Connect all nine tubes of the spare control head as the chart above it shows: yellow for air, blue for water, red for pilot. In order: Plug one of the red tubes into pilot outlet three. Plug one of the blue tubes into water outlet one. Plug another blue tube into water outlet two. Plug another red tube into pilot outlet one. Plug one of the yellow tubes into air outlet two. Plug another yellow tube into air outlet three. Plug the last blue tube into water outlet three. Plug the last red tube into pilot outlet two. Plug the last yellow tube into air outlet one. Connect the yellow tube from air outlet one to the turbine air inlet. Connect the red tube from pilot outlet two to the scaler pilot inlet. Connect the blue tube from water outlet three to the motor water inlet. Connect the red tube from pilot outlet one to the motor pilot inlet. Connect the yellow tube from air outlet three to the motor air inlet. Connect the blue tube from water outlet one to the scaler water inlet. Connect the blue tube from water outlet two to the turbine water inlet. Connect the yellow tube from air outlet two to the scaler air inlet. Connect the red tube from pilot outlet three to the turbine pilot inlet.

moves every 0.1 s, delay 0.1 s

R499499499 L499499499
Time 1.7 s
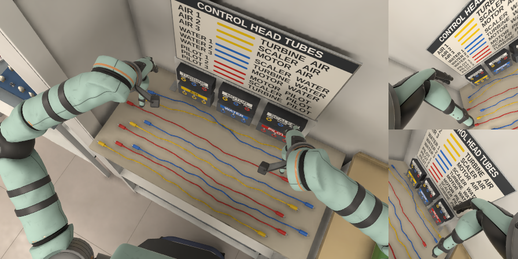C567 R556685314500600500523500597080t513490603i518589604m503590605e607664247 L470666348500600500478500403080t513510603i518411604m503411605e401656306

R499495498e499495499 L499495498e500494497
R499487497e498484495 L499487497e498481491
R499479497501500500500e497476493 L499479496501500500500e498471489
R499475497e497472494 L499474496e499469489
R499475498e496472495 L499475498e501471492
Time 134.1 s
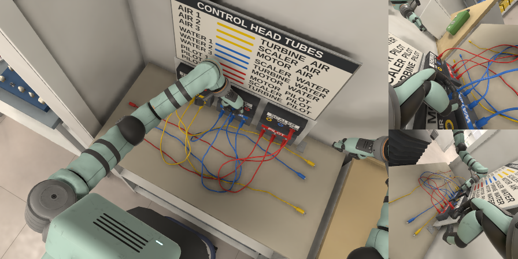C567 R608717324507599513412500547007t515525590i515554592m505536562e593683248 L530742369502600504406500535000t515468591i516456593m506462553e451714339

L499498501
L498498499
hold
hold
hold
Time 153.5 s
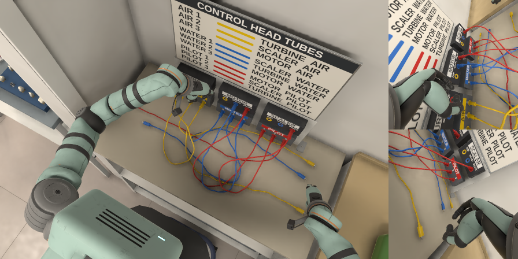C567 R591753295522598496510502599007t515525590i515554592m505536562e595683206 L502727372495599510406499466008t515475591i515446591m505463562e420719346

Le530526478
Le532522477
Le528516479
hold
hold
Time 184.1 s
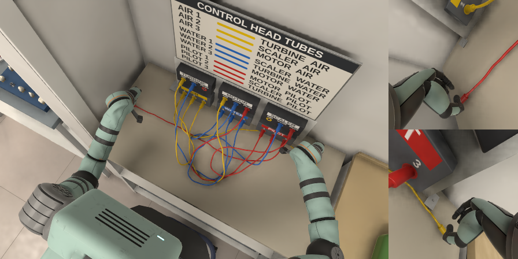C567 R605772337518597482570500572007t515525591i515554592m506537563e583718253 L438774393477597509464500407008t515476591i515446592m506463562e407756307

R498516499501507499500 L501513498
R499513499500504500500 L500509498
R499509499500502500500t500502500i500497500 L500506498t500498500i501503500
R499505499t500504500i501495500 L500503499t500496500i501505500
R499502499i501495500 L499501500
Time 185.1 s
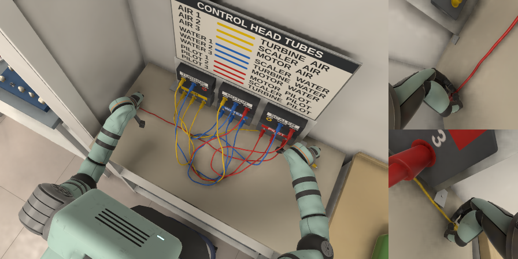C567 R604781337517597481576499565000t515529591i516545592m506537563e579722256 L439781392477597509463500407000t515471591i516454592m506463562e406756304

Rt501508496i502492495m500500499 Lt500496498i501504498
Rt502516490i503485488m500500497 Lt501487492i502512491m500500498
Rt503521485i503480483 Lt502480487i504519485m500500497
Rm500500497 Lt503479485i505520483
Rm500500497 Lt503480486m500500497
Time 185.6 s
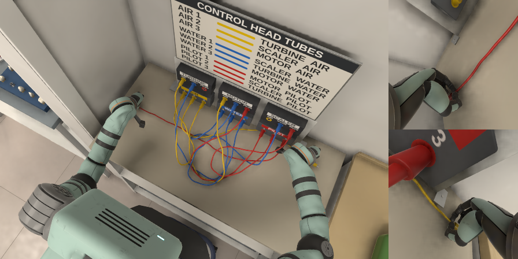C567 R604781337517597481576500565000t515532590i517544592m506537560e579722256 L439781392477597509463500407000t515469590i516456592m506463560e406756304

Ri504481484 Lt503480486
R499497499m500500497 L499497499i505519484m500500497
R499489499t504520486 L499491499
R499480498500499500500 L500484499500501500500
R497472495500493501500i505480484m500500498e512487490 L501475499500504499500t503480486m500500498
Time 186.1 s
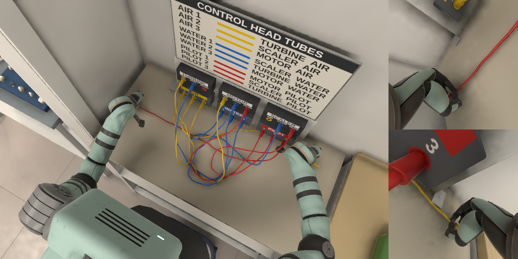C567 R604778337517597481576499565000t514532590i516544592m506537556e579722256 L439778392477597509463500407000t515468590i516456592m506463556e406756305

R495468492500488501500e517483483 L503468498499507499500
R494468489500485501500 L505466497499511500500
R494471488500482502500t504521485i505480483m500501498 L506466497499514500500i505520484m500499498
R494472487499481503500 L507466497498516499500
R493472487499482502500 L507467497498516499500
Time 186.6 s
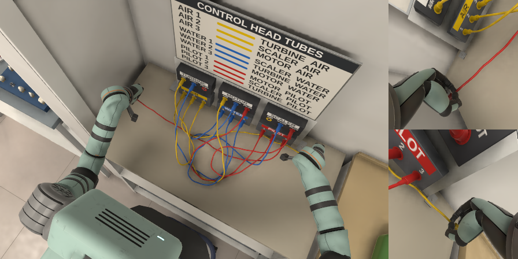C567 R601762332519597486556501583000t514532590i516543592m506537554e588714246 L442761391480597512445499416000t515468590i516456592m506463554e407754310

R493471488500482502500 L509468497498516499500
R493472488500481503500 L511471496498516500500
R493472487500481503500 L513474494498516500500
R494472487499481502500 L515477492498516499500
R494472488499481502500 L517480491498516499500
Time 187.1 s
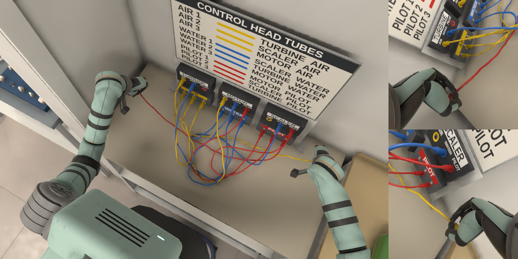C567 R598747325520598493523502597000t514532590i516543592m506538553e594704233 L448746389485598515422497437000t515468590i516457592m506462553e409749320

R493472488500482503500 L519482491498516499500
R490474490500482503500 L521485490498516499500
R487477493500481502500 L523487488498516499500
R484481498500481502500t503518488i504483486 L525489487498516499500e512493509
R479485503500481502500t503515491i504485489m500500501 L526491487498516499500e514494507
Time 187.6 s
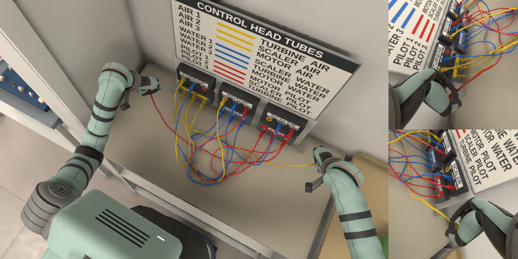C567 R593734321518598499487503599000t514532590i516543592m506538553e596695226 L461738383491598515406497465000t515468590i516457592m506462553e412743327

R473490508499481502500t502513493i503487491 L527493486498515499500e514494506
R467494513499482502500t501510495i502490493m500499502 L528494485498516499500e514494506
R464497517500482502500t501507496i502492495m500499503 L528494486498516498500e515493506
R463498518500482502500 L528495486498516498500e517493505
R463498518500482503500t501508496m500500502 L528497486498516499500e519494504
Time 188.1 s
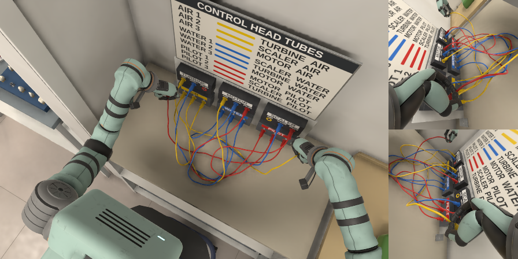C567 R576731328514599504453503588000t514531591i516544592m506537555e596697234 L477735376497599514400498495000t515468590i516457592m506462553e420740331

R463499518500481503500 L527499488498516499500e520494503
R463499518500481502500t501509496i502491494 L525504491498516499500e520495500
R464501518501482502500t501510495i502490493 L523509494499515499500
R469512518501484502500 L521513498499514499500
R477523517500486501500t502511494i502489492 L517515501499513499500e514495500
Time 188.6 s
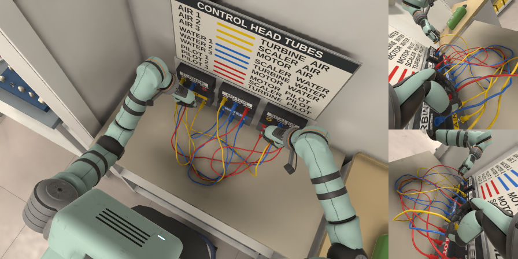C567 R556732338508599508425500566000t514531591i516544592m506537557e590702251 L493738371502599511403499525000t515468590i516457592m506462553e430737332

R489525516500490501500 L514511505499509499500e507493505
R498521514500494500500t502512494i502488492 L511507509500505499500
R503511511 L507502508
R504502508501500500500t502513493i503487491 L503499505
R503499505501500500500 L501498503
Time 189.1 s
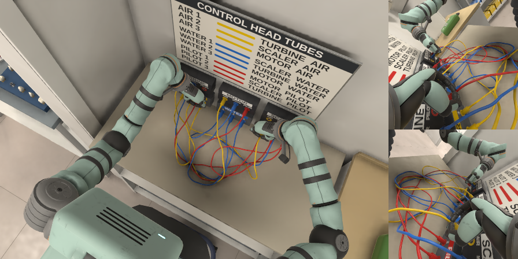C567 R553743347505600508417500555000t514531591i516544592m506537557e583709261 L499743375504600509407500537000t515468590i516457592m506462553e436733333

R501498502t502515492i503486490m500500499 L500498501
R500498500
Rt503516491i504485489
hold
hold
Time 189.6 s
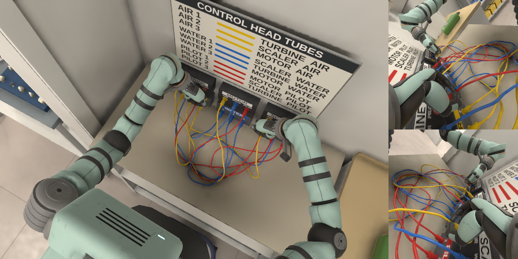C567 R554743348505599509417500555000t514532591i516544592m506537556e582709262 L500743376504599509407500537000t515468590i516457592m506462553e436732334

Rt502513493i503487491 L499498499
R500498501498501501500t501510495i502490493 L500497501498502501500
R501497505494502504500t501507496i501492495m500500501 L503496505495504502500
R502497507494502504500t501505497i501494496 L504497508495503502500
R503499507497501502500 L503498507
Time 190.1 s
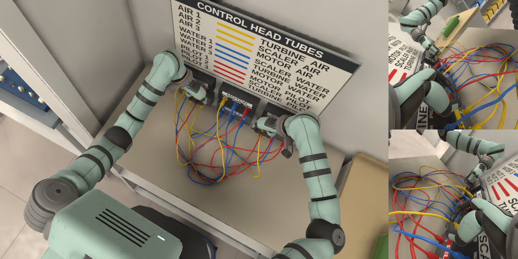C567 R554743349502600503418500557000t515531591i519543593m506537556e581708265 L501743378502600504408500540000t515468590i516457592m506462553e438729336

R503499505t500506497m499500502 L502498505
R501498503t501507497i501493495 L502498503
R501497502 L501497502
R501497502t502508496i502492494 L501497503
R501497503501500499500 L501497504
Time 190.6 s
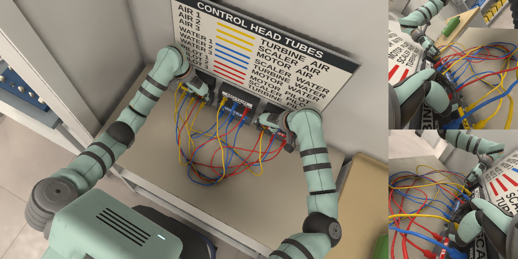C567 R556743352501600501418500557000t514531591i516544593m505537558e579706268 L502743381502600503409500541000t515468590i516457592m506462553e440725338

R502497505502500498500t502509496i502490494m500500499 L501498504500499500500
L501499504
R502499504501501500500t501511495i502489493 L501499504500499500500
hold
Rt501512494i503488491
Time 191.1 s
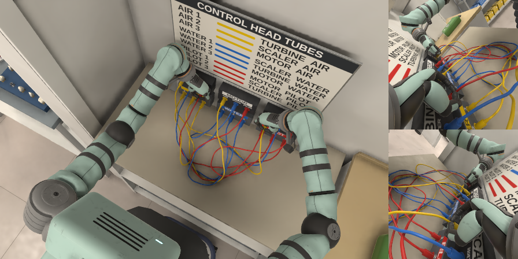C567 R556742353502600504418500558000t515531591i516544593m505537557e579706269 L503742381502600504408500540000t515468590i516456592m506462553e441723338

hold
Rt500513493i502488490m500500499 L500499502
R500499501t501514492i503487490
R497498496
R496498493t501515492i503486489
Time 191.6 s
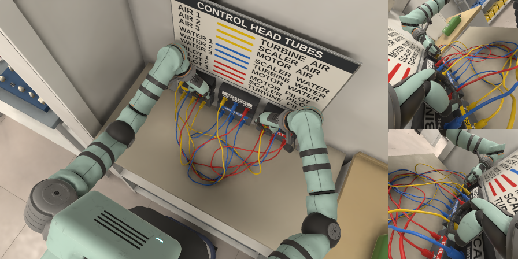C567 R556742353502600504418500558000t515531591i516543593m505537557e579706269 L503743382502600504408500539000t516468590i516457592m506462553e441724338

R496499493
R496499494t502516491i503485488m500500499
R497499496
R498499498t502517490i503484487
hold
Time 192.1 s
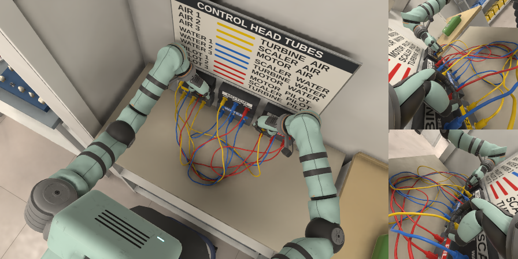C567 R554742350502600504418500558000t515531591i516543593m505537556e581707266 L503742382502600504408500539000t516468590i516457592m506462553e441724338

Rt503517489i504483486m500501499
hold
Rt503518488i504482485
hold
Rt503519487i505481484m500500499
R499499501
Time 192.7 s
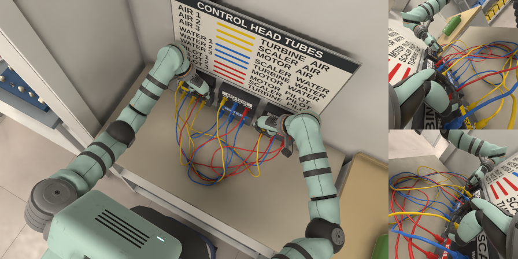C567 R554742350502600504418500558000t515532591i516543593m505538555e581707265 L503742382502600504408500539000t516468590i516457592m506462553e441724338

Rt503520486i505481483
hold
Rt503521485i505480482m500500499
hold
R500499501499500500500
R502500503496500503500
R504502505493500505500
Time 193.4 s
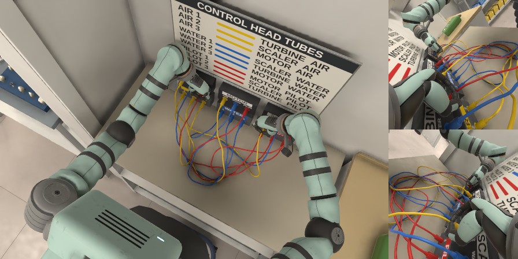C567 R554742350502600503418500558000t515532591i516543593m505538553e581707266 L503742382502600504408500539000t516468590i516457592m506462553e441724338

R503501506495499503500
R501499505498500501500
R501498504
R502497504501500499500
R502497503505500497500
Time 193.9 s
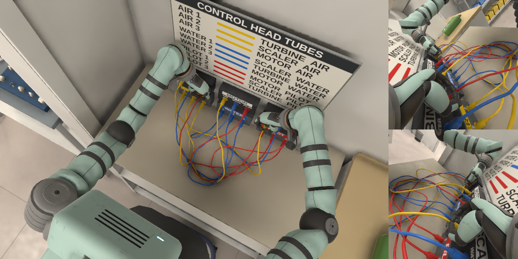C567 R556743352497600496418500558000t515532591i516543593m505538553e577705271 L503742382502600504408500539000t516468590i516457592m506462553e441724338

R501497503507500495500
R501497503505500496500
hold
hold
R502498504 L500499504
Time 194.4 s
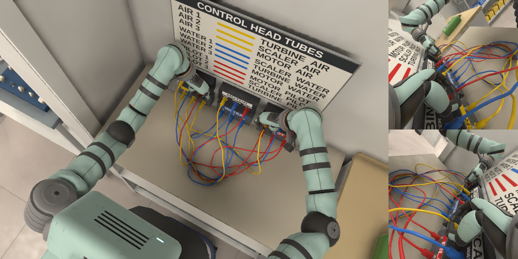C567 R556743353502600503418500557000t515532591i516543593m505538553e578706269 L503742382502600504408500539000t515468590i516457592m506462553e441724338

R504498506 L500499506
R505498508 L502499507
R505499509 L503500509
R505499510 L503500510
R504500509 L504501509
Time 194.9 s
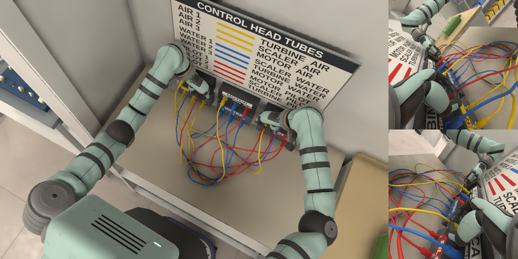C567 R557742354502600503418500557000t515532591i516544593m505538553e577706271 L503742382502600504408500540000t516468590i516457592m506462553e442722339

L503500506
hold
R503499505 L501499505
R502499503 L500499503
R501499502 L499499501
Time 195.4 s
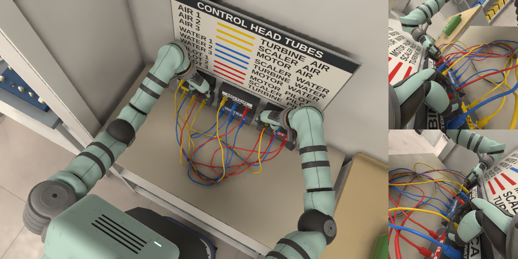C567 R557742354502600503418500557000t515532591i516544593m505538553e577706271 L503742383502600504408500539000t516468590i516457592m506462553e442721339

R500498501 L499499500
hold
hold
R500498500 L499499500
R499498499 L498499499i505520483
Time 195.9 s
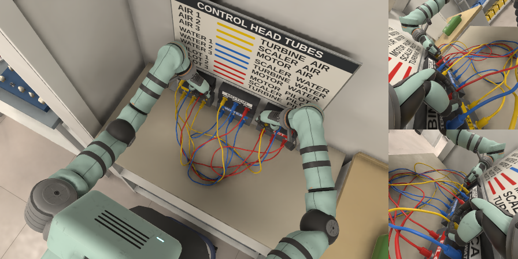C567 R557743354502600503418500557000t515532591i516544593m505538553e578706270 L503742383502600504408500539000t516468590i516457592m506462553e441723339

Rt502516490i503486487m500500502 Lt501485490i503514488m500500502
Rt500504497i500499495m500499506 Lt500497497i501501496m500500505
Rt500495500i499509499m500500507 Lt499506500i499491499m499501508
Rt500493500i499510499m500499506 Lt499507501i498490500
Rt500492501i499509500m500500504 Lt499508501i498490500m500500504
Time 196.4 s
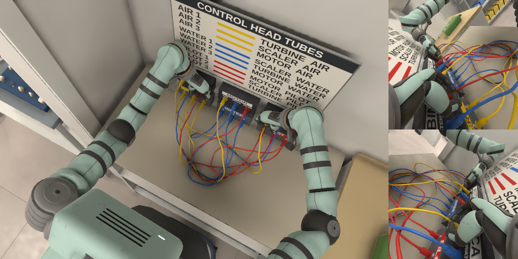C567 R557743354502600503418500557000t515531590i516547591m505537558e578706270 L503743383502600504408500539000t515469589i516454591m506463558e441723339

R499499499t499496500i499504500 L499498498t500504501i499496501m500500502
Rt500499500 Lt500501500
R499497498i500499500m500500501 L499497498t500499500i500501500
R498490497 L498490497
R497482494 L496482495
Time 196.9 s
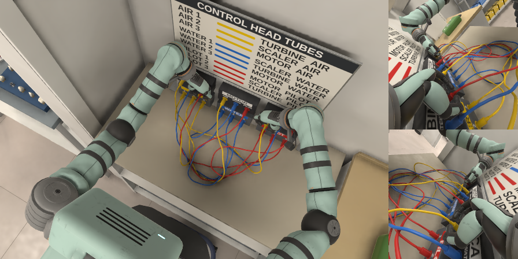C567 R557742354502600503418500557008t515525590i515555591m505537562e578706269 L503742383502600503408500539008t514475590i514445592m505463562e441723339

R496474487501501499500 L490474490501498500500
R496468478502503498500t499496500i499503500 L484468485502496499500t500504500i500497500
R497468468502505498500t499491501i499509500 L475468480503494499500t499509501i499491500e477507502
R501471460503506498500t498488501i498513500 L466472478503492499500t499512501i499487500e468509502
R509481457503506498500t499490501i499510500 L459482483503492499500t498510501e461510501
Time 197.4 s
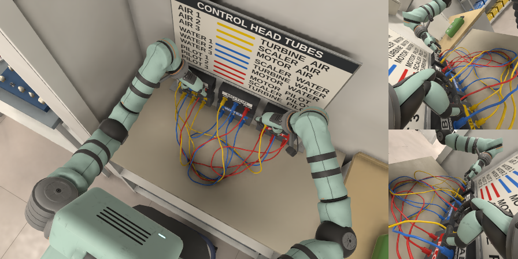C567 R556729345505600506421500561013t514521590i514557591m505537562e586700260 L496729377502600507406500534013t514478591i514442592m505463562e433725340

R515492458502506498500t499494500 L456492489502492499500t499506499e460511499
R514498465501505498500 L463497492502493500500i499498500e466509497
R509500473501504499500 L472499493501495500500e474507496
R506499482 L480500495500497500500t500501500
R503499488500501500500 L487500496500499500500
